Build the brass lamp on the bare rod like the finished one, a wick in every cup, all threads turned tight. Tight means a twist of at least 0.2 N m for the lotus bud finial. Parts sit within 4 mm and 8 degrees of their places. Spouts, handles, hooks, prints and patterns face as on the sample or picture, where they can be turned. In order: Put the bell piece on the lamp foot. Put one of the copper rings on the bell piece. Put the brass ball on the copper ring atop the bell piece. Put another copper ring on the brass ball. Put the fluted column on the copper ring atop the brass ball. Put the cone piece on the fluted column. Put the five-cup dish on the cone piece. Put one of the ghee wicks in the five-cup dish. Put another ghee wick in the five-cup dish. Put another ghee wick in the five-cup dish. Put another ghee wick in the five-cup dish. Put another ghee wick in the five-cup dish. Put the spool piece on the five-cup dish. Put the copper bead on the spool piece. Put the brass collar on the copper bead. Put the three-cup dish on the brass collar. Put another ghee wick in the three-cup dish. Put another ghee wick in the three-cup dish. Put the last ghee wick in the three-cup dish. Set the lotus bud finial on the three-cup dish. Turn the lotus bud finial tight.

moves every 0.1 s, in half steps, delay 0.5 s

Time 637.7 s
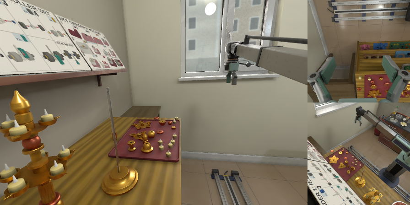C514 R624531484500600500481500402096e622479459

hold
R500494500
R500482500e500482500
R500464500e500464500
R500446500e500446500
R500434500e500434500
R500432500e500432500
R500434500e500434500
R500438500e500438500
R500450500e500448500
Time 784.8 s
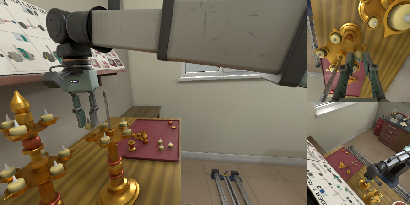C514 R449530340500600500400500501021e471479329

R501508498
R501516498
R501520498
R500518498
R500514498500500500510
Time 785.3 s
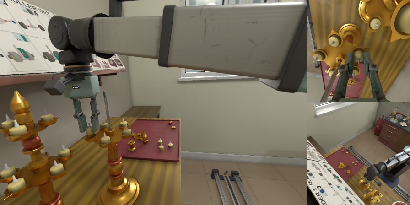C514 R449532340500600500400500501021e471480329

hold
R500504500
hold
hold
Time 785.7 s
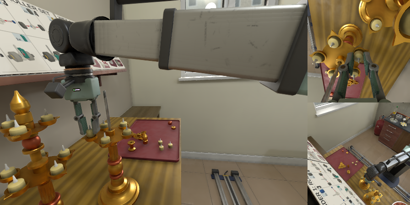C514 R450535340500600500400500501021e472482329

hold
R500492500
R500484500
R498466500
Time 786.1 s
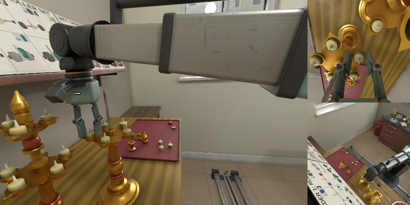C514 R450536340500600500400500501031e472483329

R492454502498502500519
R470448505492508500500
R447454511486514501500
R425468522480522501500
R418484534474526502500
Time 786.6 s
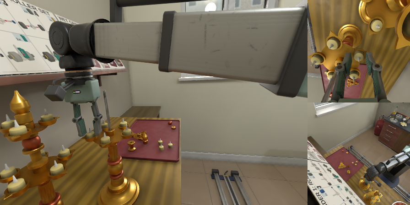C514 R450534340500600500400500501031e472481329

R439492556470530505500
R469498577468532506500
R505504598469534508500
R526510609469534509500
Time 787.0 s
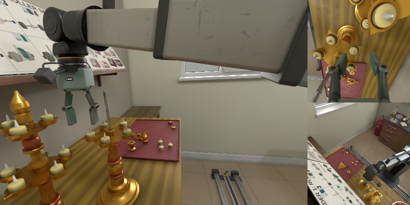C514 R443526341499600494400500507050e465474334

R541526609470536511500
R548544604470534513500
R552564594470534513500
R552578588471534515500
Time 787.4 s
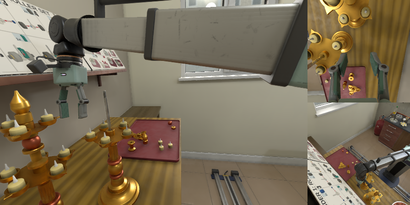C514 R436525352495597478403500524050e460475352

R553586584471536517500
R555590583472536519500
R555592583474536519500
R553590584474534521500
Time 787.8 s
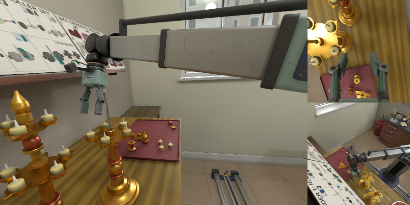C514 R443531369483591464410500543050e472483374

R553588582476534520500
R550588580479532522500
R546588577482528519500
R537588575487520513500
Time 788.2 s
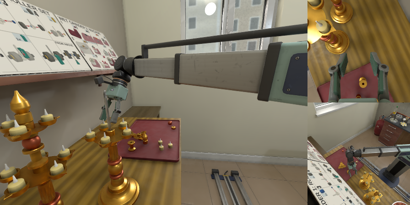C514 R451546383466582454420500560050e488500390

R528584565492514508500
R520576555
R511558536
R506540523
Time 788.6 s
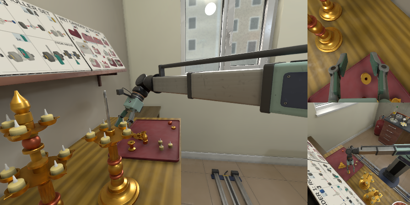C514 R459560396448571452432500573050e503518403

R503522512
hold
hold
hold
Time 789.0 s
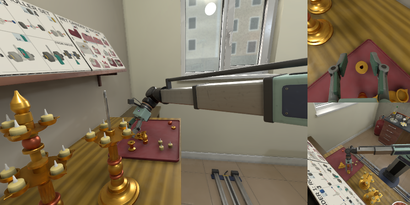C514 R463573406443567453436500577050e509531412

hold
R500510498
R500522498
R500540498
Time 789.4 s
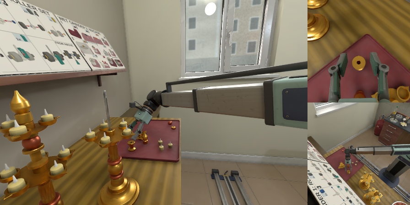C514 R463575407443567453437500577050e509533413

R500550500
R500544500
R500530500
R502516500
hold
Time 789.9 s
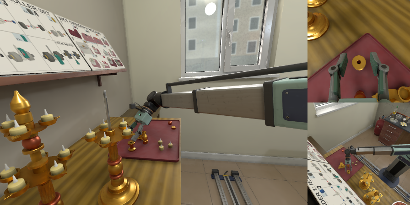C514 R463578407443567453437500577050e509536413

hold
R500500500500500500476
hold
hold
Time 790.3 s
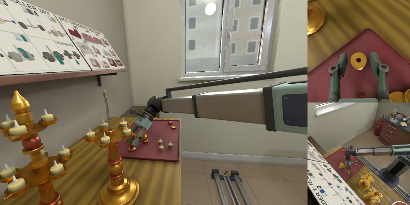C514 R463584407443567453437500577050e509541413

hold
hold
hold
hold
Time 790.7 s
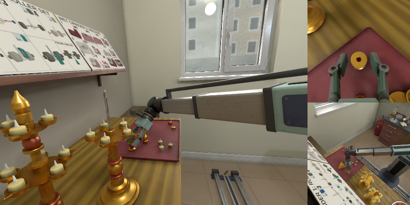C514 R464584407443567453437500577043e509541413

hold
R500492500
R500480498
R499452488
R500426473500502500500
R499400455500506500500
R499384438500510500500
R499376428500510502500
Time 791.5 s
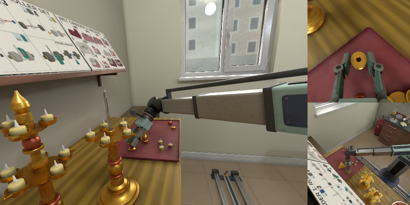C514 R463584407443567453437500577035e509541413

R498374424500510502500
R498372422499510502500
R498372422498512500500
R500372422498512500500
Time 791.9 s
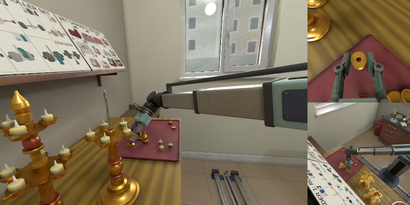C514 R463572402442567454438500578035e510528406

R500372422500512500500
R499372420500510500500
R499372420500510500500
R497372420499510502500
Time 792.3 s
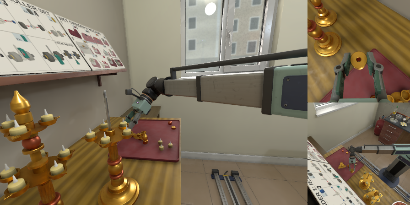C514 R463552390439567458443500582035e512510392

R497372420499510502500
R498372422499512502500
R497374420500510500500
R499384420500510500500
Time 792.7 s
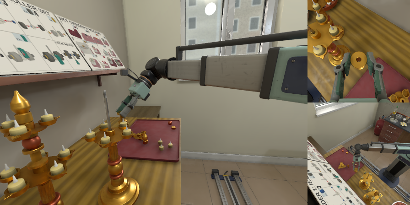C514 R463531377437568462448500586035e514492378

R499400418500508500500
R499434420499506502500
R499468426499504502500
R499496445
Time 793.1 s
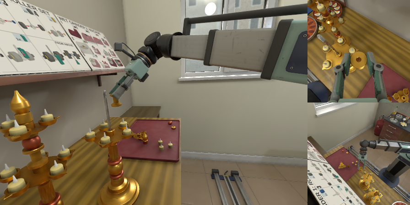C514 R463510365434567466454500589035e516475364

R499508463
hold
hold
hold
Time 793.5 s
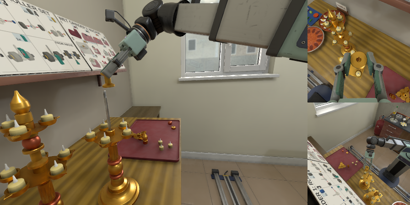C514 R462495351433567469458500591035e517465351

hold
R500504500
R500510500
R500516500
